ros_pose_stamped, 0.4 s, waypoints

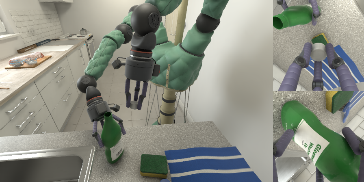R 735 132 992, 18 75 -64, -76 52 39, 88. L 655 178 1138, 21 -2 -98, -84 -52 -17, 29. Camera 906 411 1400, -63 -56 -53, -65 76 -3
right_pose: {position: {x: 0.7354, y: 0.1319, z: 0.9924}, orientation: {x: -0.353, y: 0.833, z: 0.341, w: 0.256}}
right_gripper: {position: 0.0884}
left_pose: {position: {x: 0.6548, y: 0.1780, z: 1.1385}, orientation: {x: -0.866, y: 0.489, z: -0.096, w: 0.045}}
left_gripper: {position: 0.0289}

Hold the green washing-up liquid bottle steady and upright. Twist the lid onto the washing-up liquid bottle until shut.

right_pose: {position: {x: 0.7355, y: 0.1320, z: 0.9921}, orientation: {x: -0.353, y: 0.833, z: 0.341, w: 0.255}}
right_gripper: {position: 0.0799}
left_pose: {position: {x: 0.7131, y: 0.1487, z: 1.1680}, orientation: {x: -0.925, y: 0.355, z: -0.129, w: 0.041}}
left_gripper: {position: 0.0000}
